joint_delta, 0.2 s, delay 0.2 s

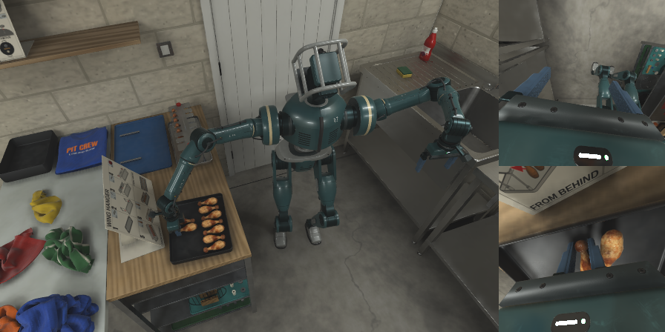R joints -54 121 -16 60 -19 49 38, 352 -674 839, 0 0 -100, -99 -10 -1, 24. L joints -1 111 16 110 115 -95 24, 351 411 1099, 0 0 -100, 0 -100 0, 110. Torso joints 378. Base. Camera 1070 -349 1998, -68 2 -73, 9 99 -6

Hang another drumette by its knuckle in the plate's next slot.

R603534418553504514508499 L500499499500499500500500 B500500500
